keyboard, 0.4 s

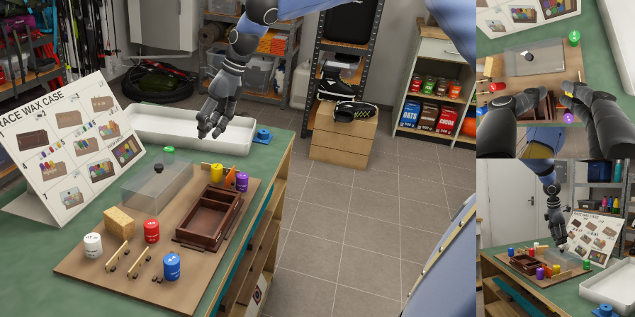R -52 501 1000, -31 95 -6, 48 22 85, 23, tips 0 -27 177, 15 18 178, -15 18 178. Camera 687, 3 51 86, 100 -6 0

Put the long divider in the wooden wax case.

> a3 f26 w42 k3 q11 l8 x12 thumb 0 5 -1 index 0 -3 -1 middle 0 -3 -1
